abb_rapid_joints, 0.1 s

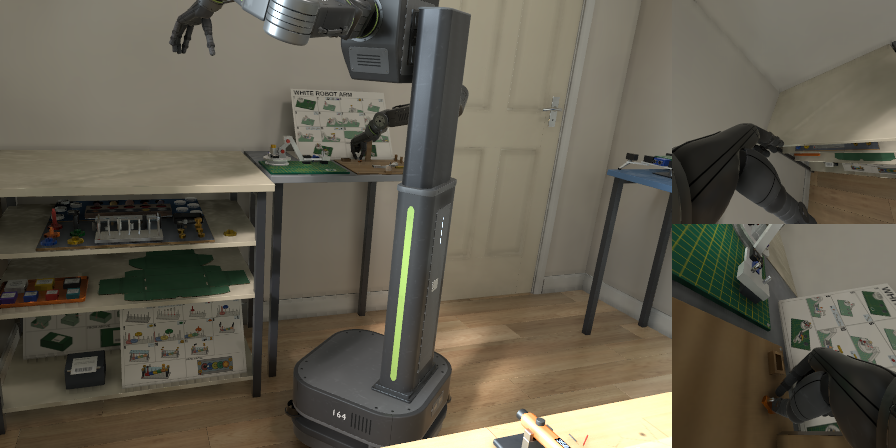R joints -29 38 14 97 34 -31 -15, 364 -485 824, 11 -30 -95, 99 13 7, 0, tips 11 32 104, 13 48 105, 5 37 62, -8 34 56, -18 32 50. L joints -61 74 80 131 80 -76 26, 379 402 1196, 0 0 -100, -100 0 0, 81, tips 13 10 103, 18 -89 104, 3 -90 105, -11 -90 102, -24 -88 86. Torso joints 846. Base. Camera -635 1472 1205, 46 -84 -29, -86 -50 6
T_ROB_R: MoveAbsJ [-29.2,38.3,14.0,96.8,33.5,-31.1,-14.8], vmax, fine, tool0;
T_ROB_R: g_MoveTo 0.0;
T_ROB_R: Set_thumb [10.9,31.8,104.2];
T_ROB_R: Set_index [13.5,47.6,105.4];
T_ROB_R: Set_middle [5.4,36.6,62.2];
T_ROB_R: Set_ring [-8.1,33.6,55.8];
T_ROB_R: Set_little [-18.1,32.4,50.3];
T_ROB_L: MoveAbsJ [-60.9,74.4,80.4,131.0,80.2,-75.6,26.4], vmax, fine, tool0;
T_ROB_L: g_MoveTo 80.6;
T_ROB_L: Set_thumb [12.6,10.4,103.3];
T_ROB_L: Set_index [17.7,-89.1,104.2];
T_ROB_L: Set_middle [3.3,-89.6,105.2];
T_ROB_L: Set_ring [-10.5,-90.1,102.1];
T_ROB_L: Set_little [-23.6,-87.9,85.7];
Set_torso [845.9];
Set_base [0.0,0.0,0.0];

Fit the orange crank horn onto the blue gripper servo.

T_ROB_R: MoveAbsJ [-30.9,35.9,14.6,99.3,30.9,-31.6,-14.0], vmax, fine, tool0;
T_ROB_R: Set_thumb [12.6,31.3,103.8];
T_ROB_R: Set_index [12.9,47.7,105.8];
T_ROB_R: Set_middle [5.0,36.5,62.2];
T_ROB_R: Set_ring [-8.2,33.6,56.0];
T_ROB_R: Set_little [-17.7,32.8,49.7];
T_ROB_L: MoveAbsJ [-60.9,74.4,80.4,130.9,80.3,-75.6,26.4], vmax, fine, tool0;
